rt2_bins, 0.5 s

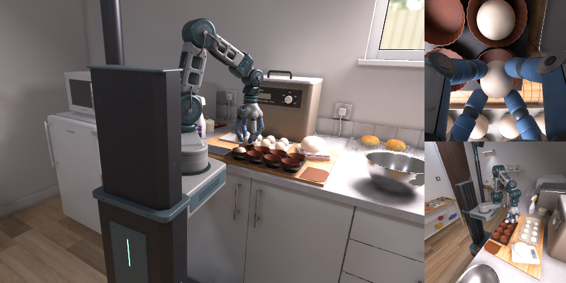R 441 -73 937, 0 0 -100, 75 66 0, 35, tips 0 -25 158, 29 0 157, 0 29 157, -27 0 157. Base. Camera -632 -446 1281, 85 43 -31, 46 -89 2

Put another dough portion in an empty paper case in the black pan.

0 129 128 117 128 128 128 222 128 128 128 128 128 128 128 128 128 128 128 128 128 128 128
